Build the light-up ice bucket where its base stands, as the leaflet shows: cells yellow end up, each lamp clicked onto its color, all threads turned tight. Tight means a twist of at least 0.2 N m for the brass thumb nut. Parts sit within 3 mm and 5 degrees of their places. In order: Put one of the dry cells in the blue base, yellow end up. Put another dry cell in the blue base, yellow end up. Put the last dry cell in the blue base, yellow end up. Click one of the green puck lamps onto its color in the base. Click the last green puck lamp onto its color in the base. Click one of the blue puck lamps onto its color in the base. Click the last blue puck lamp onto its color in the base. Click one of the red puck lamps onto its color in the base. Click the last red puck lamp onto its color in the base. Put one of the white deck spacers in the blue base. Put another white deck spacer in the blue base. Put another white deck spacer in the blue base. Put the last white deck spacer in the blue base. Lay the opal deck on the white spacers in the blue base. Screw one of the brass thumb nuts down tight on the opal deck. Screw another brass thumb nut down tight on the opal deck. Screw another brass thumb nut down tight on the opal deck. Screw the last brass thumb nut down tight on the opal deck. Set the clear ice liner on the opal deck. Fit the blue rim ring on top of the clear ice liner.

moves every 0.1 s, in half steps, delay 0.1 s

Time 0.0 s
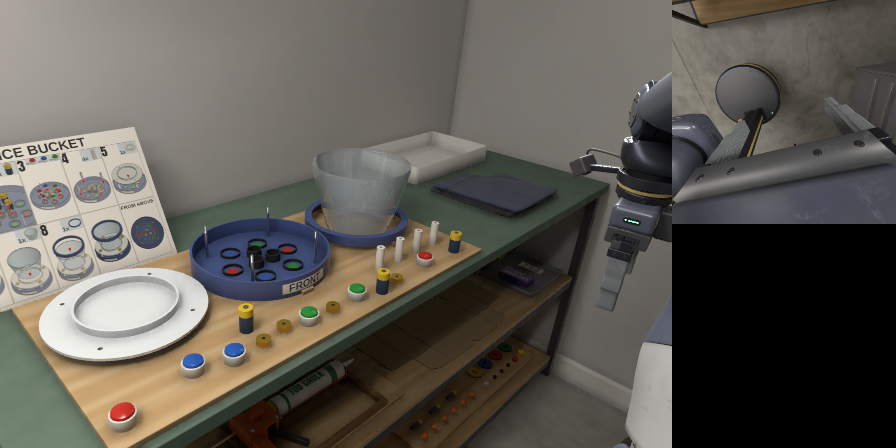C525 R600588396501600500560499580110e572491325

hold
B502498499
B507492498
R499500502 B513485496
B519478493
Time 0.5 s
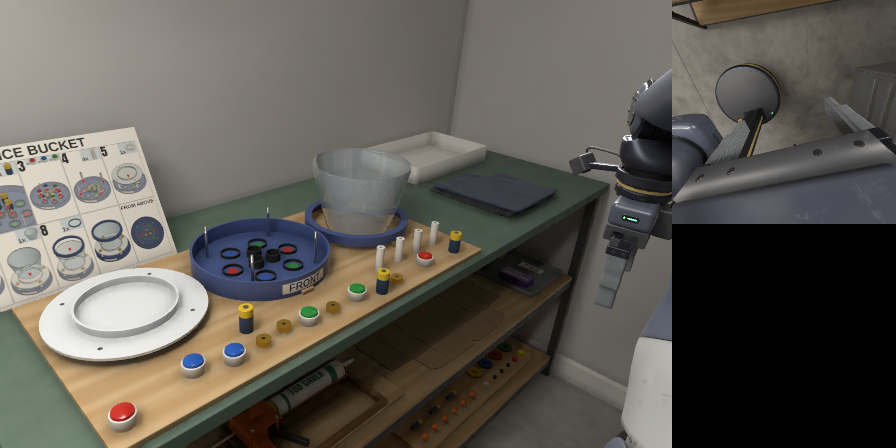C525 R600588399501600500560499580110e572491327

B525471491
B531464489
B536458487
B538455486
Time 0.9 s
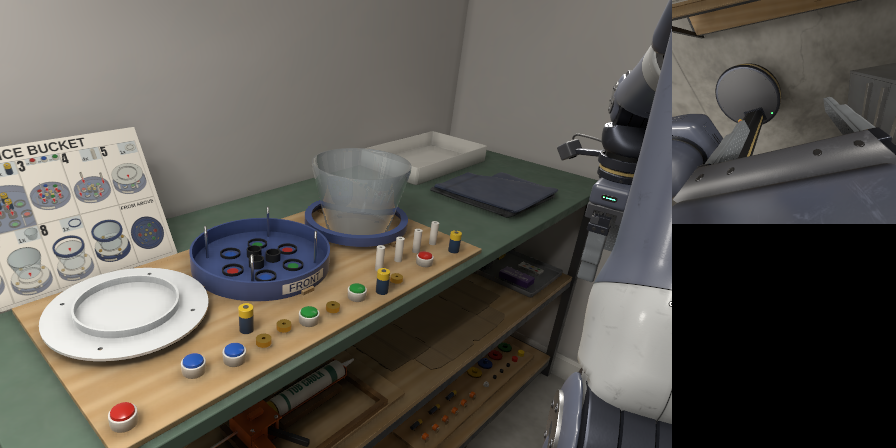C525 R602588416501600500563499578110e572491343

B541452486
B543450485
B544449484
B543450485
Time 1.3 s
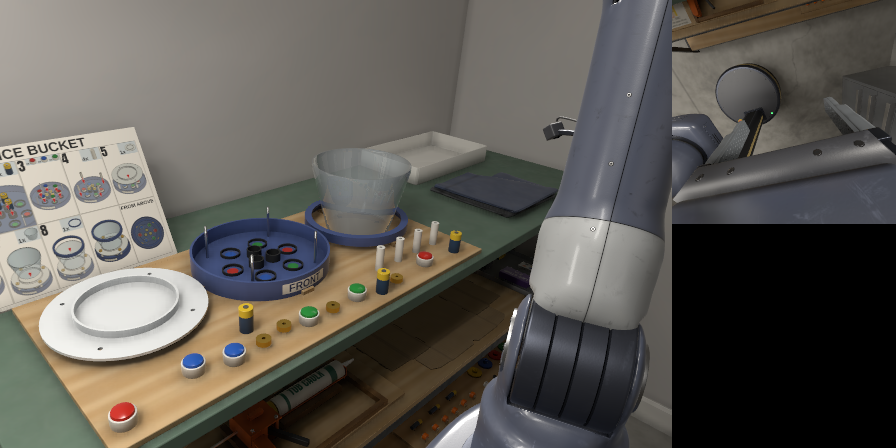C525 R606588444501600500566500575110e573491371

B542450485
B540453486
B538456487
B532462488
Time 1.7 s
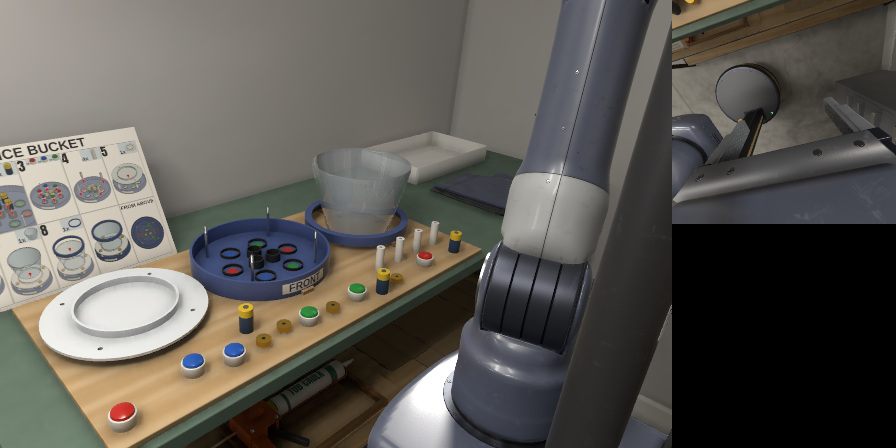C525 R612588470501600500569500572110e575491400

B527468490
B523474492
B517480494
B511488496
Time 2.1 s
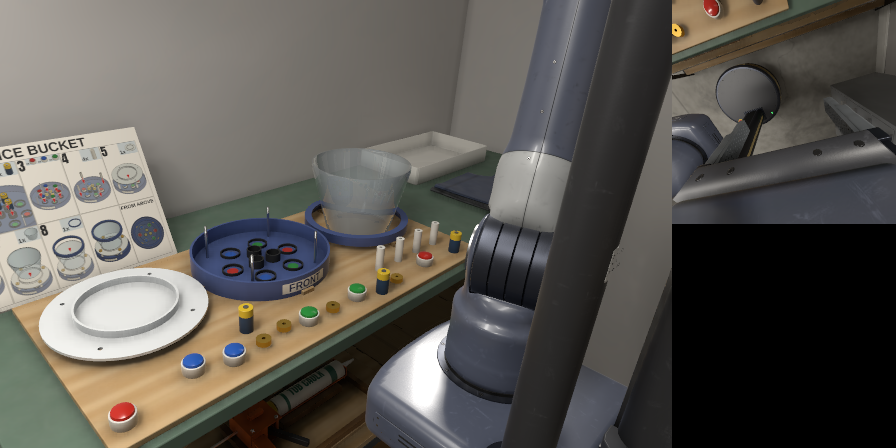C525 R616588488501600500572500570110e578491422

hold
hold
hold
hold
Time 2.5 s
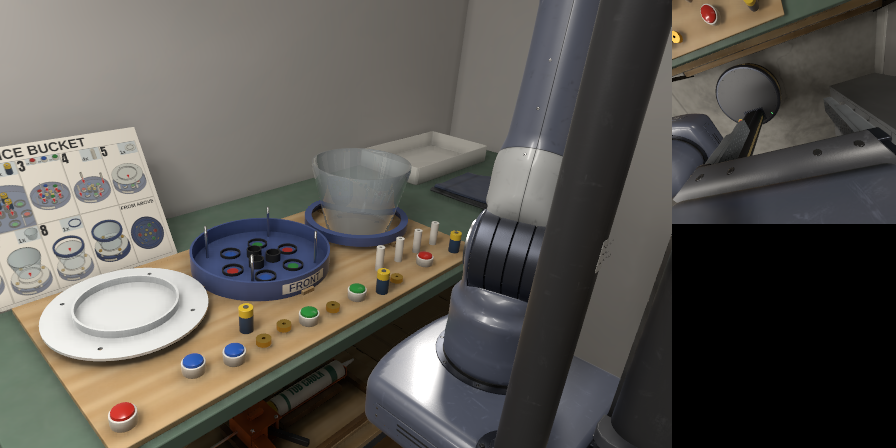C525 R616588489501600500572500570110e578491423

hold
hold
R484496495
R464492487
R439488478502500501500
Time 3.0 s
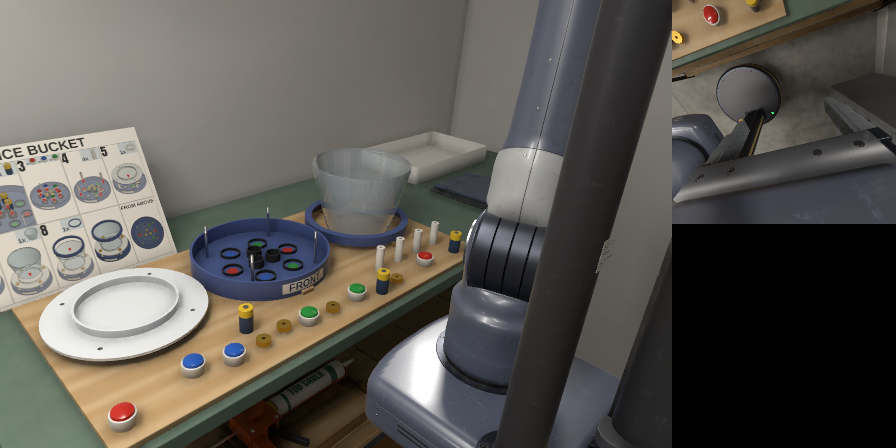C525 R614588488501600500572500570110e577491423

R415484472
R405480469500500503500
R402480467500500503500
R400480466502500504500
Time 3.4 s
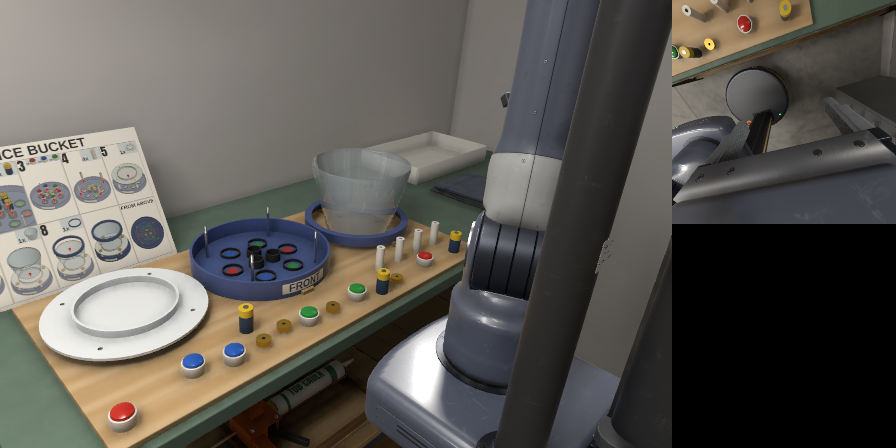C525 R595584483500600501572499570110e569488412

R400480466
R399480467
R399480467500500503500
R402480467502500504500
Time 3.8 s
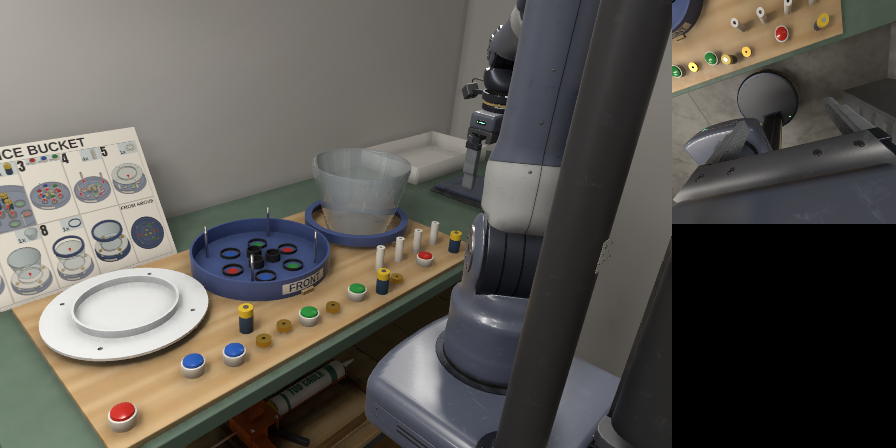C525 R573580475499600502572499570110e564487398

R402480467
R400480468502498504500
R400480468
R400480468
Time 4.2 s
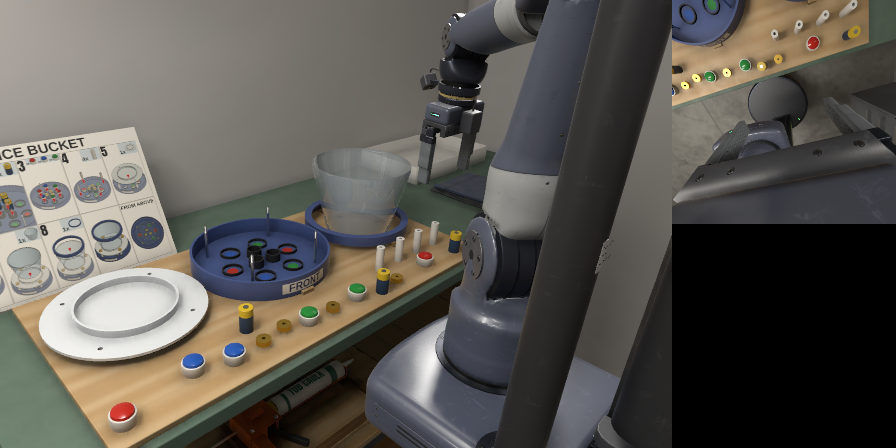C525 R551575468497600505571499570110e566488388

R402480470499500504500
R400480468501500506500
R398478469
R402480470500500503500
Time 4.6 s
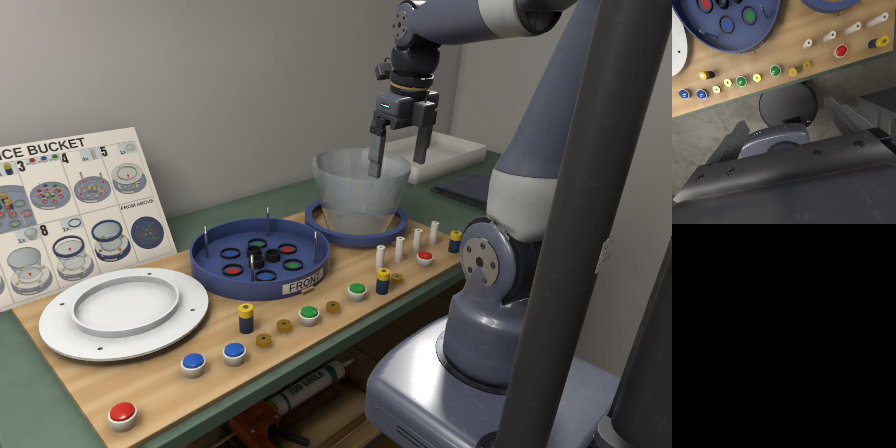C525 R529571461495600506571499570110e572488387

R404480471500500503500
R410482473502500504500
R422484477
R445488483
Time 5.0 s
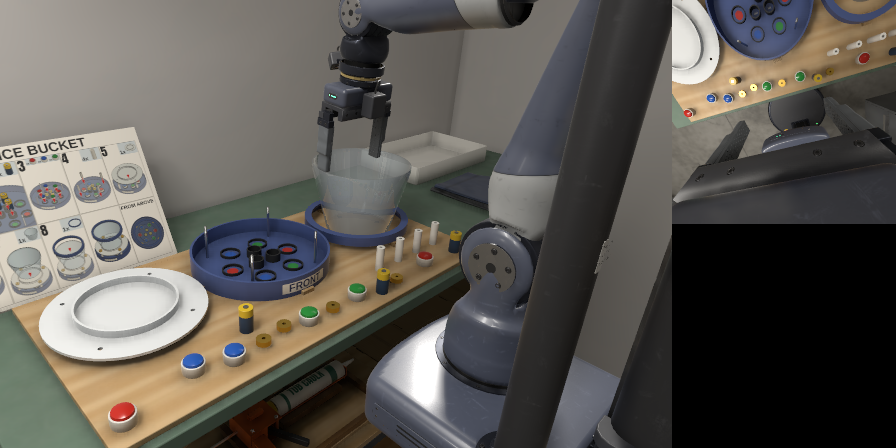C525 R508567455494600507572499570110e572488393

R466492491
R484496498
hold
R500500500
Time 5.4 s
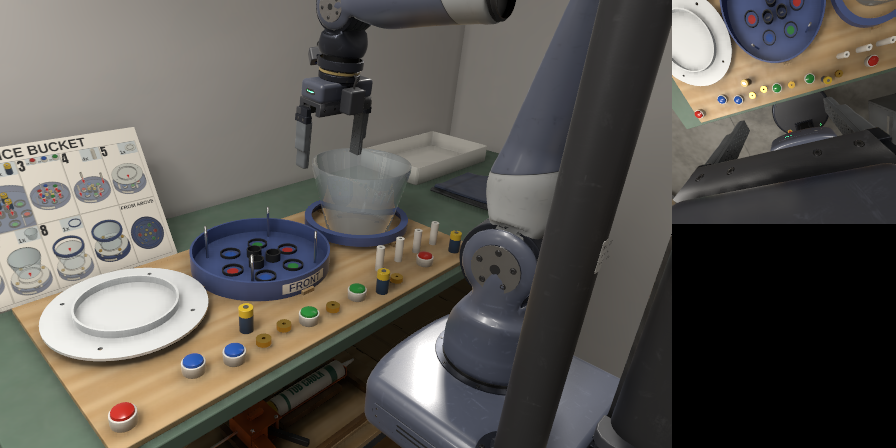C525 R502565453493600507572500570110e570487396

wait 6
R503498502
hold
R502500501
hold
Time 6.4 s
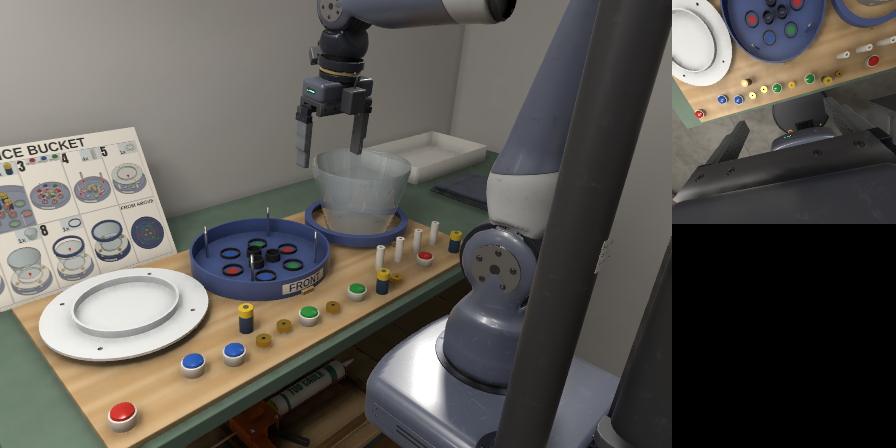C525 R502565453493600507571500570110e570487396

hold
R492510497500500500460
R481526492498500499460
R464548485498500499460
R450564479497500498460
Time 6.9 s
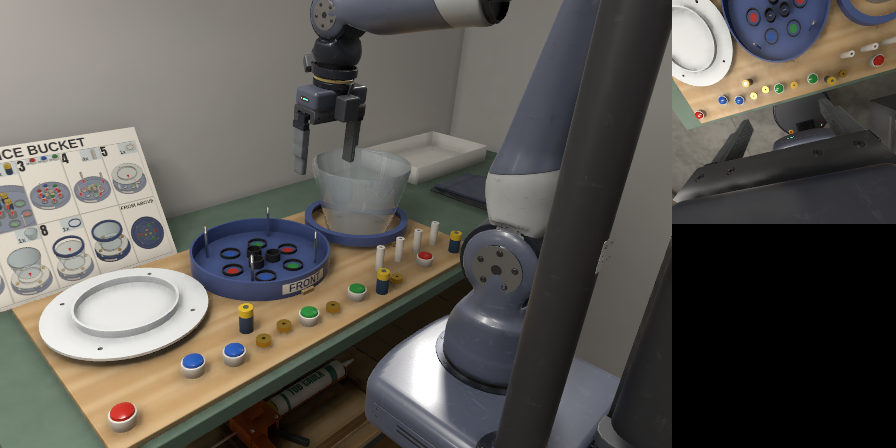C525 R499569452494600506572500570093e568487398

R444574474497500498460
R441578475497500498462
R441578475497498498500
R441576475497498498500
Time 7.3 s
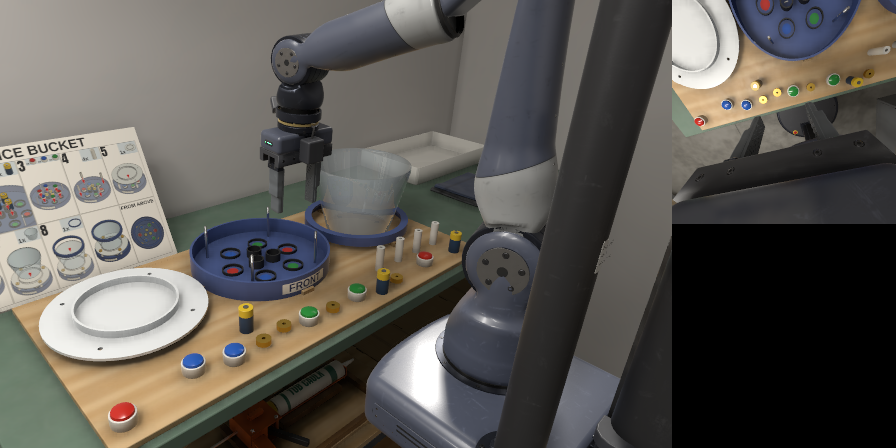C525 R484588445497600504571500570053e551488408

R441578475496500499500
R444580477496500499500
R453584479
R461588482498500499500
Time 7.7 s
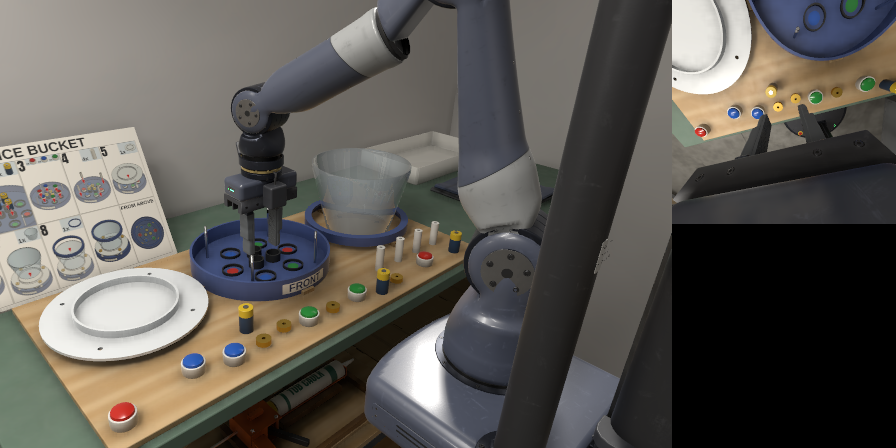C525 R473604441499600501571500571042e538492412

R475584490
R486574495497500500500
R495552496
R500530500
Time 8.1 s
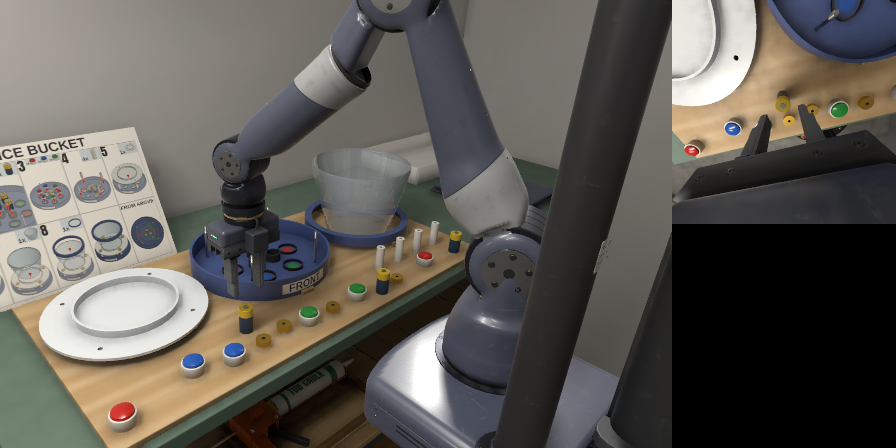C525 R468622438500600500571500571042e522499417

R503512500
R503502500
hold
hold
hold
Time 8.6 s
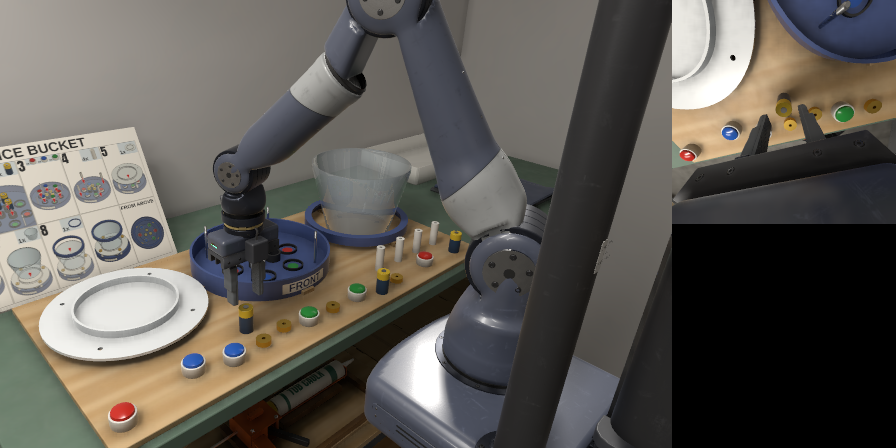C525 R468625438499600500571501571042e519501418

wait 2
R502508501
R503520500502500501500
R501532498
R501536498
R501530498
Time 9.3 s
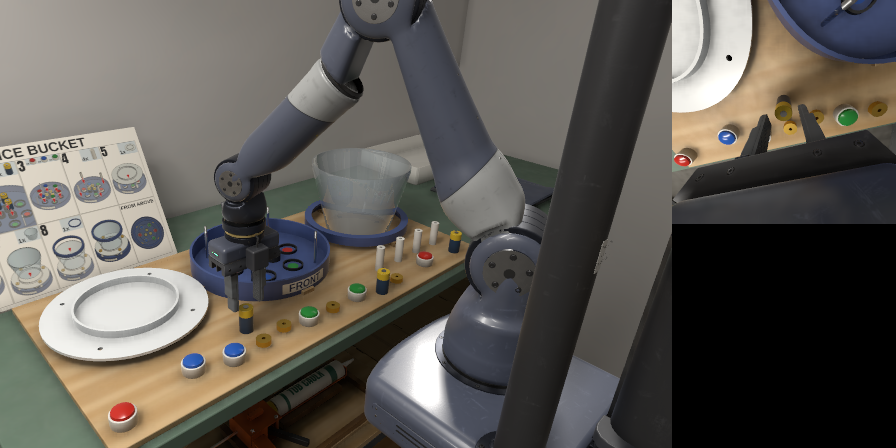C525 R468630438499600500571500571042e515504419

R502518501
R502508501
hold
hold
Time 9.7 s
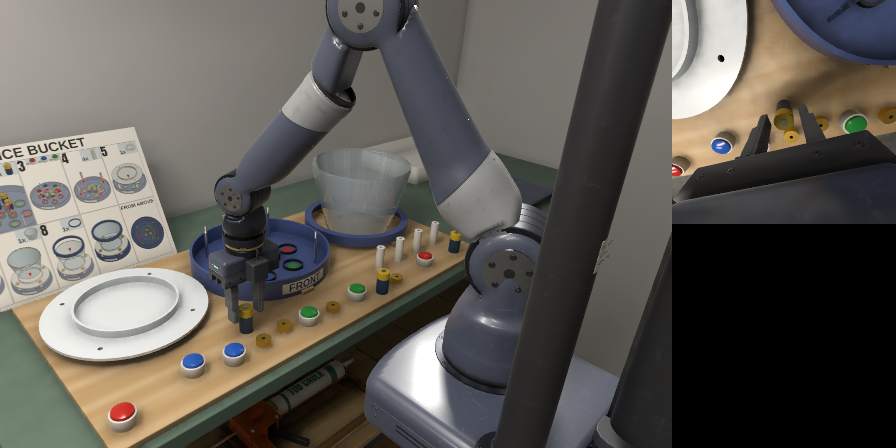C525 R468634438499600500571500571042e514505420

R503498500500500500460
R503498500500500500460
R503498500500500500460
hold
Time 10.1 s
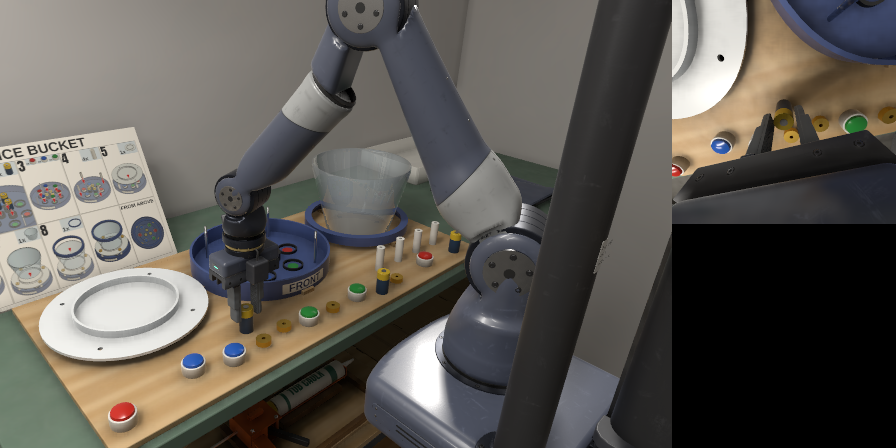C525 R468634438499600500571500571026e514505420

hold
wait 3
R502484501
R502464504
R506440515
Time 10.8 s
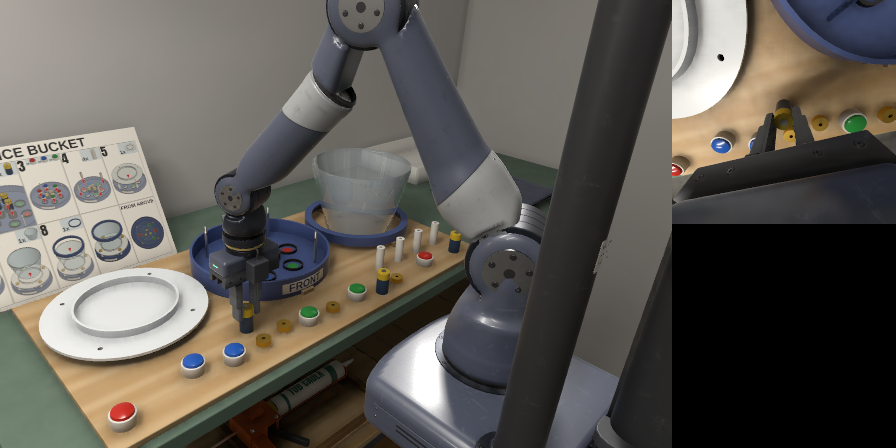C525 R468633438499600500571500571025e514505420

R515426529
R527440556
R536466581
R538490595
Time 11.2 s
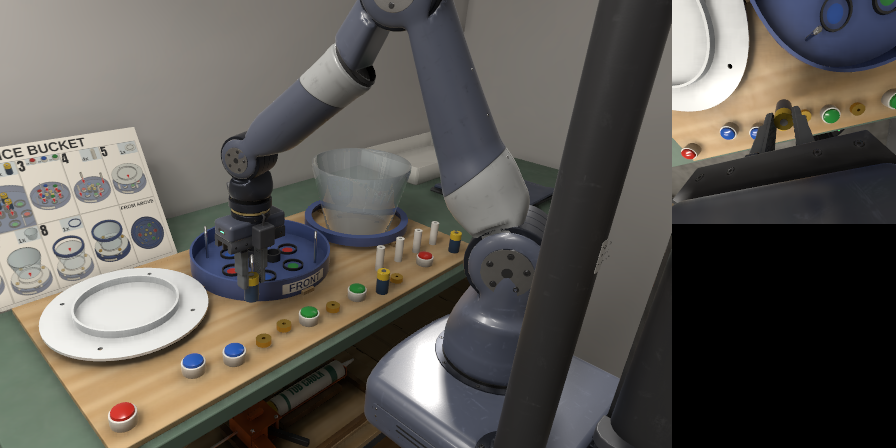C525 R471620445499600500571500571025e524499420

R534502600
R520508602
R506510603
R487510601
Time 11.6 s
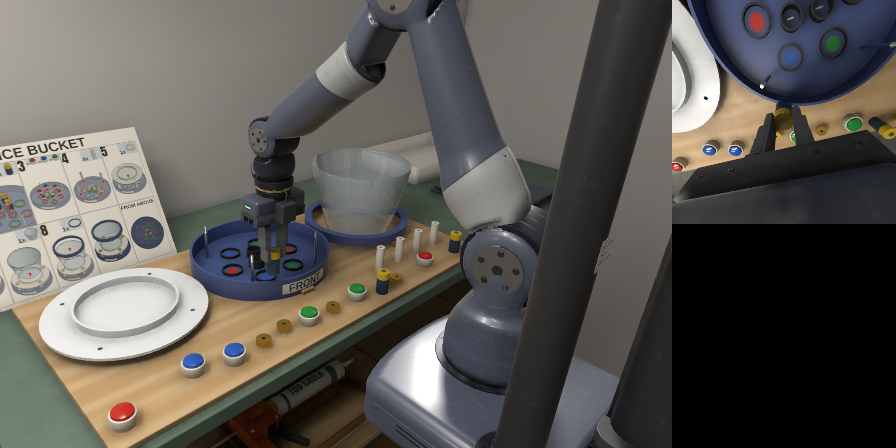C525 R477619466499600500571501571025e526501429

R470510598
R455510594
R447510588
R450512578
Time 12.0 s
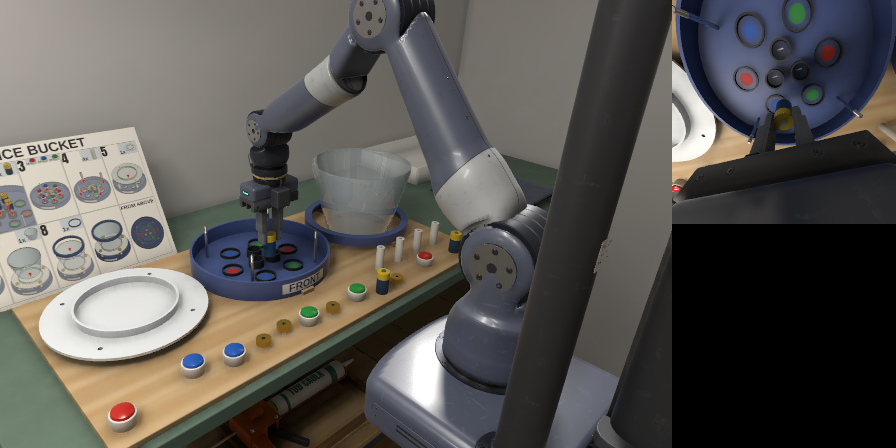C525 R472622488500600500571500571025e520510442

R458514564
R474514540
R488514519
R495508506
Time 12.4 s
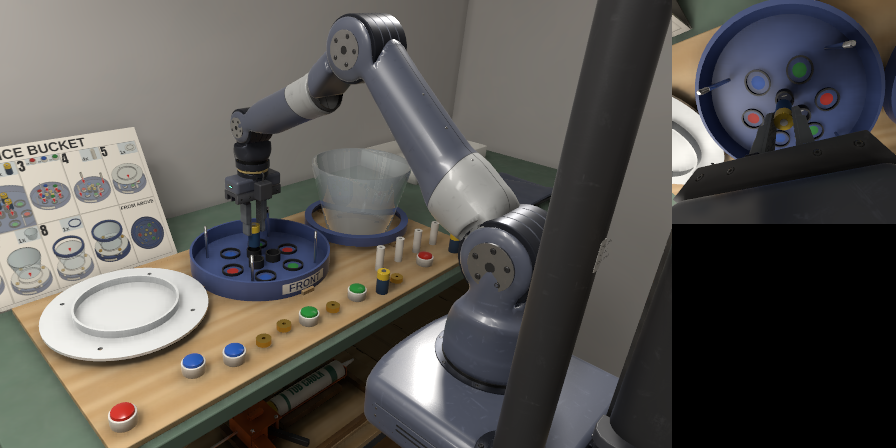C525 R463625502500600500571500570025e514521451

R500502500
hold
hold
hold
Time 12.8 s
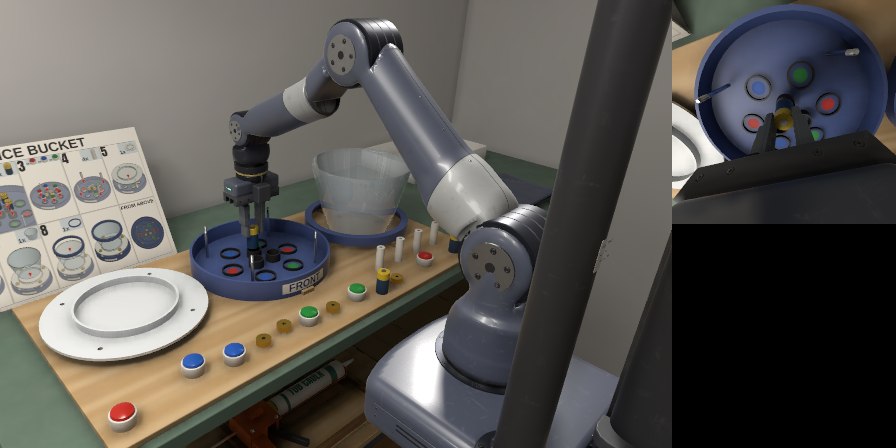C525 R462626503500600501571500570025e513523451

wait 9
R504498498
R507498498
hold
hold
R503502500
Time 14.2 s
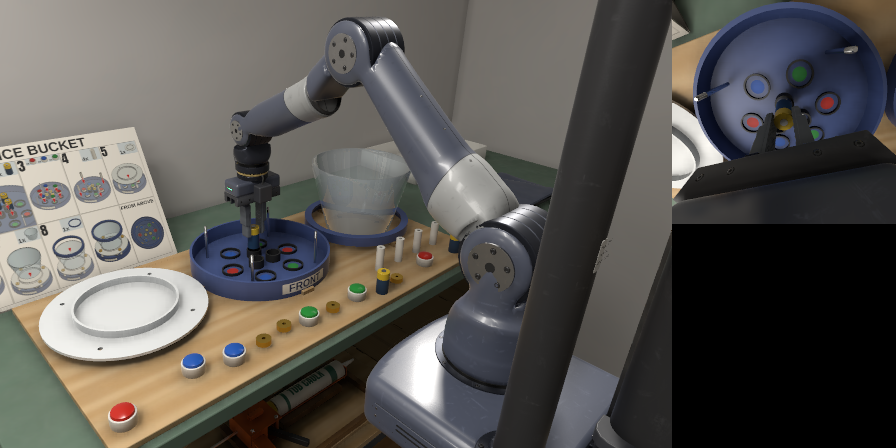C525 R462626503499600501571500570025e514522451

R503506500
R501508498
R501510498
R501510498
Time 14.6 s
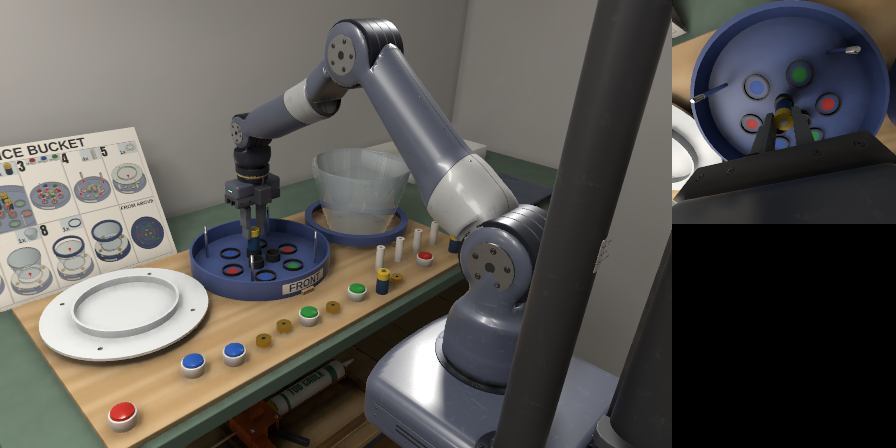C525 R462628503500600500571500570025e513523452

R503508500
R503508500
R503510500
R501510498
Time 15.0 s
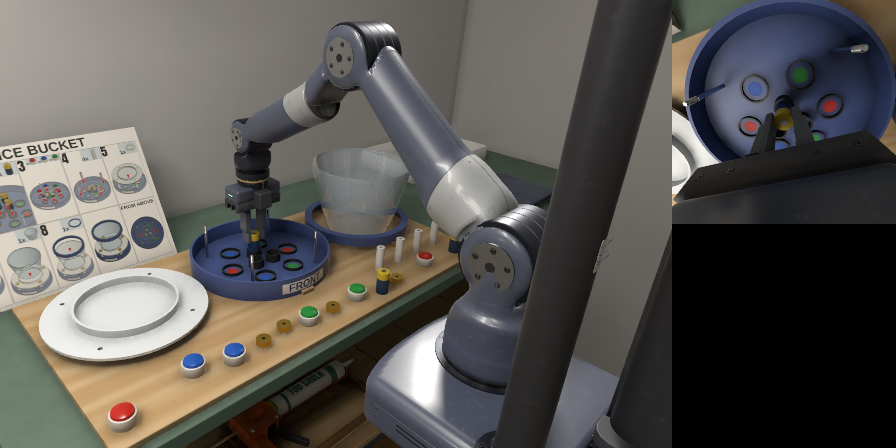C525 R463630503500600500571500571025e513524452

R501508498
hold
hold
R503500500500500500510
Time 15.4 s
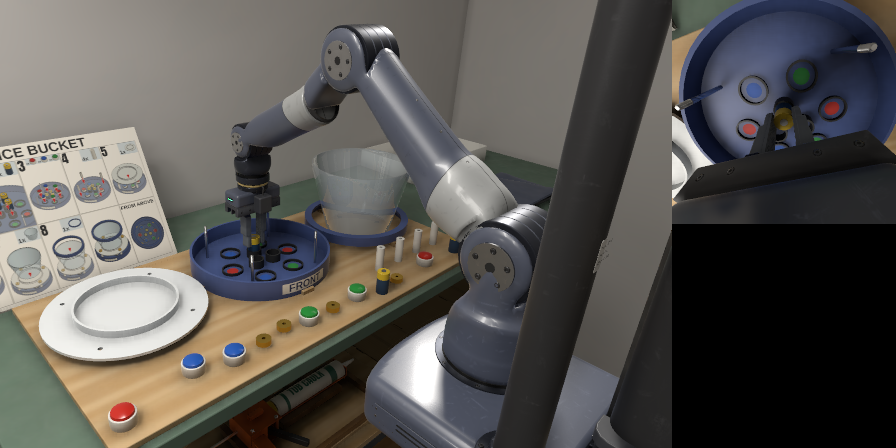C525 R462632503500600501571500570025e512525453

R503498500500500500508
hold
hold
R501498498
